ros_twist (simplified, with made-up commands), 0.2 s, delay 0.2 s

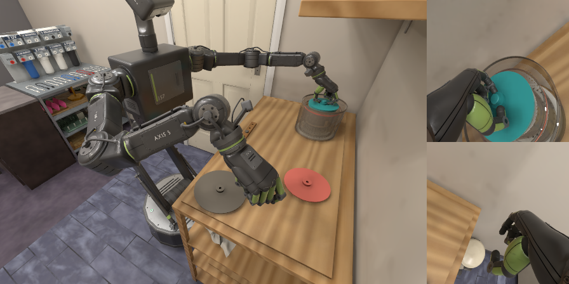R 644 -209 254, 4 1 -100, 100 0 4, 20, tips 16 23 106, 17 72 107, 6 44 74, -10 40 66, -21 39 60. L 607 533 165, 4 0 -100, -100 -7 -4, 15, tips 19 -27 107, 18 -68 109, 6 -45 62, -10 -43 56, -22 -42 51. Base. Camera 751 -480 635, -51 59 -62, 77 63 -3

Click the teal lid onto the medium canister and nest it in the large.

right_twist: {linear: {x: 0.000, y: 0.000, z: 0.000}, angular: {x: 0.00, y: 0.00, z: 0.00}}
right_gripper: {position: 0.020}
right_thumb: {thumb_x: 0.000, thumb_y: 0.000, thumb_z: 0.000}
right_index: {index_x: 0.000, index_y: 0.000, index_z: 0.000}
right_middle: {middle_x: 0.000, middle_y: 0.000, middle_z: 0.000}
right_ring: {ring_x: 0.000, ring_y: 0.000, ring_z: 0.000}
right_little: {little_x: 0.000, little_y: 0.000, little_z: 0.000}
left_twist: {linear: {x: 0.001, y: -0.001, z: -0.046}, angular: {x: 0.00, y: 0.00, z: 0.00}}
left_gripper: {position: 0.000}
left_thumb: {thumb_x: 0.000, thumb_y: 0.000, thumb_z: 0.000}
left_index: {index_x: 0.000, index_y: 0.000, index_z: 0.000}
left_middle: {middle_x: 0.000, middle_y: 0.000, middle_z: 0.000}
left_ring: {ring_x: 0.000, ring_y: 0.000, ring_z: 0.000}
left_little: {little_x: 0.000, little_y: 0.000, little_z: 0.000}
cmd_vel: {linear: {x: 0.000, y: 0.000}, angular: {z: 0.00}}
